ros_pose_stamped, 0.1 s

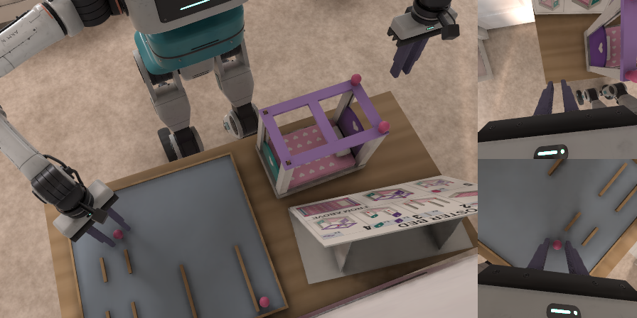R 508 -393 28, 22 11 -97, 45 -89 0, 40. L 452 400 176, 10 -1 -99, -7 -100 0, 20. Base. Camera 823 -191 963, -37 15 -92, 41 91 -1
right_pose: {position: {x: 0.5078, y: -0.3934, z: 0.0280}, orientation: {x: -0.966, y: -0.228, z: -0.121, w: 0.030}}
right_gripper: {position: 0.0396}
left_pose: {position: {x: 0.4522, y: 0.3999, z: 0.1761}, orientation: {x: 0.998, y: -0.035, z: 0.052, w: 0.002}}
left_gripper: {position: 0.0199}
base: {forward: 0.0000, left: 0.0000, turn_left: 0.000}

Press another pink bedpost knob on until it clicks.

right_pose: {position: {x: 0.5078, y: -0.3934, z: 0.0279}, orientation: {x: -0.966, y: -0.228, z: -0.121, w: 0.029}}
right_gripper: {position: 0.0000}
base: {forward: -0.0001, left: -0.0001, turn_left: 0.000}
